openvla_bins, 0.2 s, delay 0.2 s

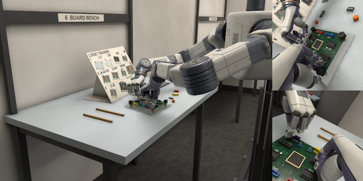R 17 47 1321, 8 99 -10, -51 -5 -86, 0, tips 21 44 80, 17 50 125, 6 43 75, -10 40 66, -22 39 60. L 81 71 1217, 1 96 26, 38 24 -89, 8, tips 3 -30 125, 27 -61 126, 7 -44 74, -10 -41 66, -22 -39 59. Base. Camera 433, 0 -96 -27

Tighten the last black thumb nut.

128 128 128 128 128 128 0 128 128 128 128 128 128 128 128 128 128 128 128 128 128 128 128 128 128 128 128 128 12 128 121 127 129 136 127 128 128 128 128 128 128 128 128 128 128 128 128
